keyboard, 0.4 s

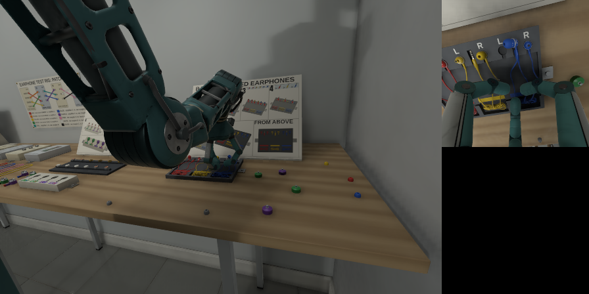R -23 236 557, 0 100 0, 50 0 -87, 20, tips 0 -19 137, 15 9 136, -16 9 136. Base. Camera 255, -3 30 95, 100 10 0

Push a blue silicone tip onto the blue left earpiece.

> r14 z2
